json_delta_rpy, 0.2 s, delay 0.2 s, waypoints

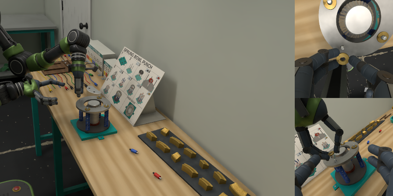R 343 -225 186, 85 -53 -7, -52 -79 -33, 86, tips 0 -52 146, 12 51 146, -12 51 147. L 435 -229 174, 1 1 -100, -33 -94 -1, 15, tips 0 17 144, 12 -16 146, -12 -16 146. Base. Camera 64 -1441 783, 46 77 -44, 87 -48 9

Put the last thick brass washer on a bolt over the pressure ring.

{"right": {"position": {"x": -0.1, "y": 0.7, "z": 0.1}, "thumb": {"thumb_x": 0.0, "thumb_y": -0.2, "thumb_z": 0.0}, "index": {"index_x": 0.0, "index_y": 0.3, "index_z": 0.0}, "middle": {"middle_x": 0.0, "middle_y": 0.0, "middle_z": -0.6}}, "left": {"position": {"x": 6.9, "y": 0.0, "z": -19.3}, "grip": 0.01, "thumb": {"thumb_x": 0.0, "thumb_y": -6.2, "thumb_z": -2.1}, "index": {"index_x": 0.0, "index_y": 6.5, "index_z": -2.0}, "middle": {"middle_x": 0.0, "middle_y": 5.4, "middle_z": -1.8}}, "base": {"forward": 0.0, "left": -0.4, "turn_left": 0.0}}
